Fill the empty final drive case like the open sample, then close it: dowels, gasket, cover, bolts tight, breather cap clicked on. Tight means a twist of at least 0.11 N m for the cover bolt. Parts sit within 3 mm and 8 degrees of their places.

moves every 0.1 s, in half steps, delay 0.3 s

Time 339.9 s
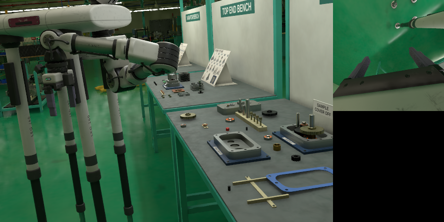C514 R408562531500600500525500597110e495526536

B501500500
B507496500
B516491500
B521489500
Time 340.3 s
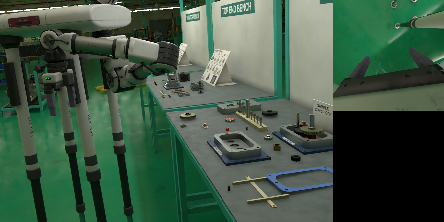C514 R408562531500600500525500597110e495526536

B515492500
hold
hold
hold
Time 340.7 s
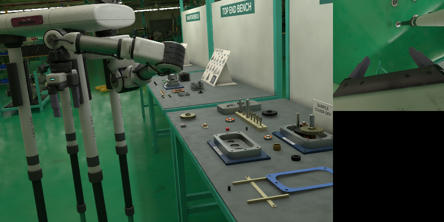C514 R413562525500600500525500597110e499526532

hold
hold
hold
hold
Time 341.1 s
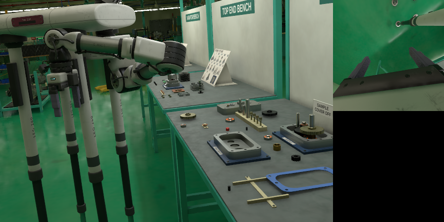C514 R413562525500600500525500597110e500526531

hold
B499501500
B492505500
B484510500
B481512500
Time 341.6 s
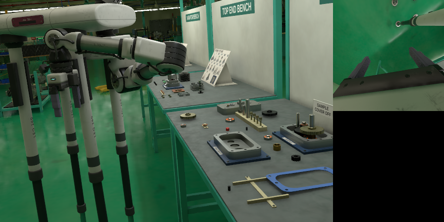C514 R413562525500600500525500597110e500526531

B487508500
hold
hold
hold
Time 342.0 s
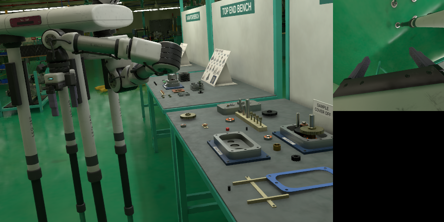C514 R408562531500600500525500597110e495526537

hold
hold
hold
hold
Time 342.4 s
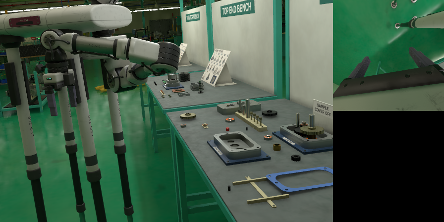C514 R408562531500600500525500597110e495526537

hold
B502500500
B511499500
B524497500
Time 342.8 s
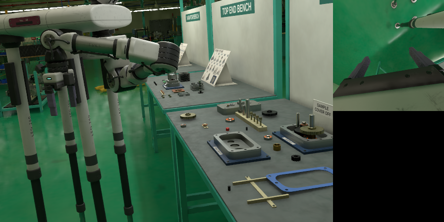C514 R408562531500600500525500597110e495526537

B530496500
B524497500
hold
hold
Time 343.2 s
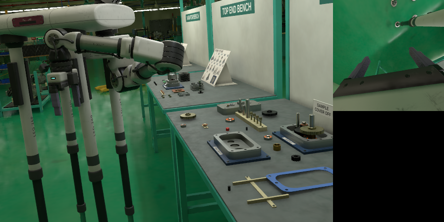C514 R416562528500600500525500597110e503526533

hold
hold
hold
hold
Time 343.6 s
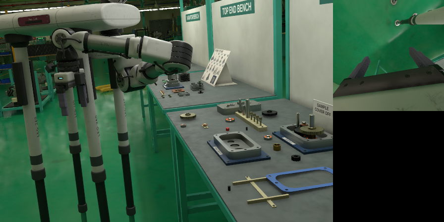C514 R418562527500600500525500597110e506526532

hold
hold
hold
B495502500
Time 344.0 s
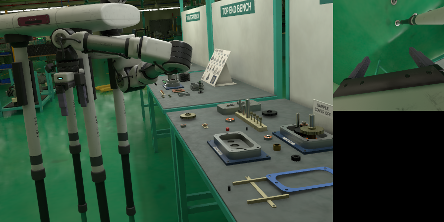C514 R418562527500600500525500597110e505526533

B485507500
B478511500
B481509500
B491504500
